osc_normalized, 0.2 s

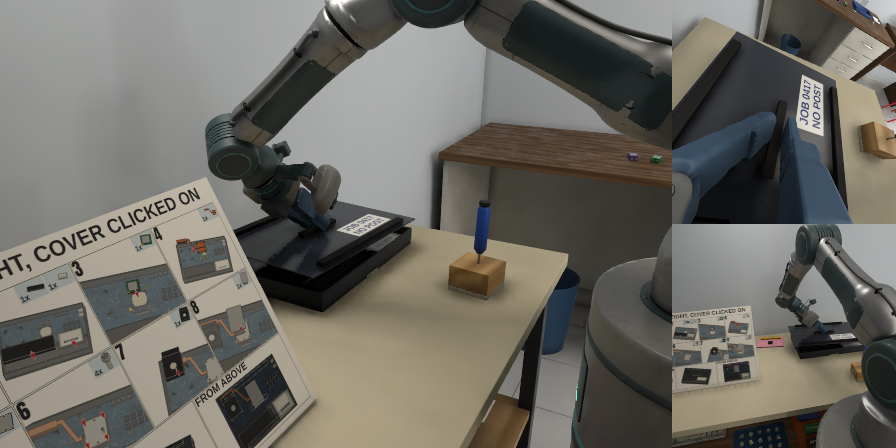R 646 -51 90, -14 -73 -67, -99 5 15, 12. Base. Camera 65 802 471, 51 -79 -35, -84 -54 -1

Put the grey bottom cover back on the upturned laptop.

[0.040, -0.068, -0.068, -0.027, 0.017, 0.076, 1.00, 0.000, 0.000, 0.000]
